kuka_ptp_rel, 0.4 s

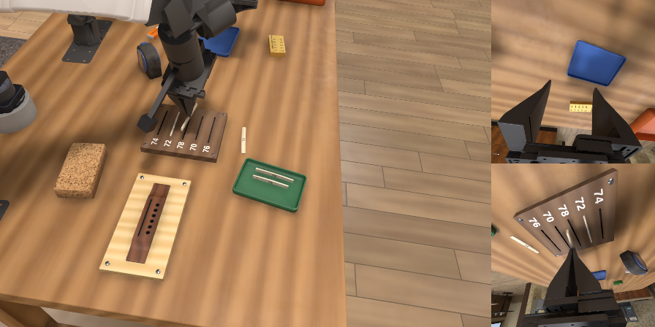R joints 42 29 82 52 77 -33, 374 0 62, 7 36 -93, -97 23 2, 2. L joints 2 24 78 77 91 -1, 400 293 111, 2 2 -100, 4 100 2, 75. Camera 488 -528 563, 1 64 -77, 100 7 7

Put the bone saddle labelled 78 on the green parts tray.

R: PTP_REL {A1 -7.43, A2 0.48, A3 -2.27, A4 -1.42, A5 8.46, A6 23.12}
R: GRIP(0.0)
